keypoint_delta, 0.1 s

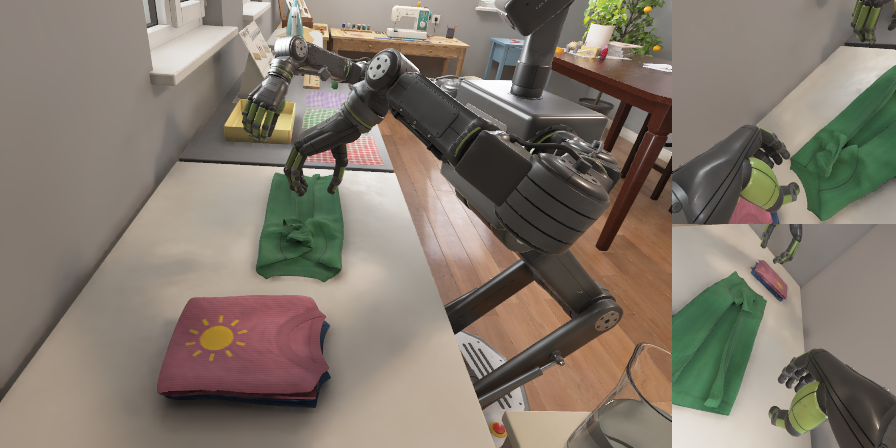R -150 368 1014, -21 98 -2, -23 -7 -97, 34, tips 15 22 124, 21 71 125, 4 72 125, -13 72 121, -28 74 109. L -9 328 665, 0 100 -1, 100 0 -8, 34, tips 15 -22 124, 21 -71 125, 4 -71 125, -13 -72 122, -27 -74 109. Base. Camera 495, 4 52 85, 100 -7 0

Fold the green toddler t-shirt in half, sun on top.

R506492509528503507525506498t500500500i500499501l500500500 L500500500504500500495500500t500500500i500500500m500500500r500500500l500500500 B500500500
